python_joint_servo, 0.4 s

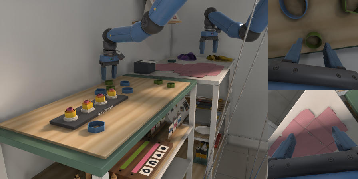R joints 7 29 85 0 -114 -7, 591 -276 152, 0 0 -100, 0 100 0, 94. L joints 13 43 43 0 -77 -1, 682 355 50, 14 3 -99, -21 98 0, 55. Torso joints 773. Base. Camera -490 789 335, 86 -43 -28, -45 -89 -2
right.servo_j([0.118, 0.511, 1.484, 0.000, -1.995, -0.118])
right.gripper.move(0.094)
left.servo_j([0.228, 0.743, 0.746, -0.001, -1.348, -0.021])
left.gripper.move(0.055)
torso.move(0.773)
base.move(0.000, 0.000, 0.000)

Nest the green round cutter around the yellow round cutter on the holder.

left.servo_j([0.228, 0.748, 0.727, -0.001, -1.334, -0.021])
